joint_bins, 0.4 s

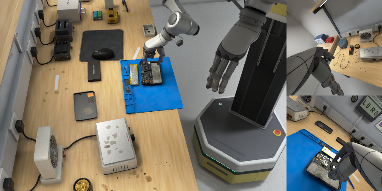R joints -2 58 -39 134 4 -97 102, 419 -393 76, -1 0 -100, 67 -75 -1, 21, tips 14 25 134, 16 77 136, 7 47 80, -11 44 71. L joints 93 42 -62 88 -114 87 -116, 669 25 433, 0 0 -100, -100 0 0, 104, tips 9 10 133, 25 -112 135, 6 -113 135, -11 -113 131. Torso joints 791. Camera 1283 232 1001, -53 -42 -73, -61 79 -1

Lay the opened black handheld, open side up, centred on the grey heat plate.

128 128 128 128 128 128 128 88 126 117 129 129 141 129 127 132 146 128 128 140 128 128 128 128 128 128 128 255 128 128 128 128 128 128 128 128 128 128 128 128 128
